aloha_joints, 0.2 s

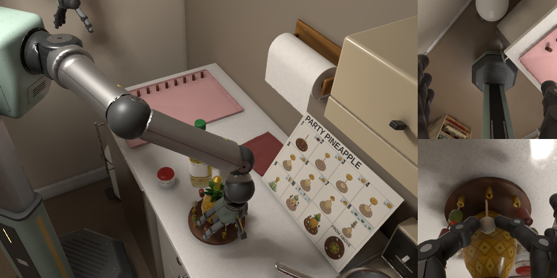R joints 82 123 -118 65 -62 33 -99, 10 -753 104, 19 18 -96, -68 73 0, 15, tips 0 -18 144, 23 78 145, 0 15 146, -23 79 145. L joints 123 19 -125 92 -66 31 -111, 571 124 308, 0 0 -100, 0 -100 0, 126, tips 0 76 145, 23 -74 147, 0 -74 147, -23 -74 147. Torso joints 916. Base. Camera -685 -962 1113, 68 26 -68, 36 -93 0
[2.151, 0.332, -2.176, 1.601, -1.159, 0.533, -1.929, 1.00, 0.000, 0.076, 0.145, 0.023, -0.074, 0.147, 0.000, -0.074, 0.147, -0.023, -0.074, 0.147, 1.432, 2.152, -2.056, 1.133, -1.083, 0.581, -1.719, 0.12, 0.000, -0.018, 0.144, 0.023, 0.078, 0.145, 0.000, 0.015, 0.146, -0.023, 0.079, 0.145, 0.916, 0.000, 0.000, 0.000]

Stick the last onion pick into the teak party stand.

[2.151, 0.332, -2.176, 1.600, -1.159, 0.533, -1.930, 1.00, 0.000, 0.076, 0.145, 0.023, -0.074, 0.147, 0.000, -0.074, 0.147, -0.023, -0.074, 0.147, 1.436, 2.156, -2.060, 1.137, -1.078, 0.575, -1.718, 0.01, 0.000, -0.010, 0.142, 0.023, 0.078, 0.145, 0.000, 0.004, 0.141, -0.023, 0.079, 0.145, 0.916, 0.000, 0.000, 0.000]
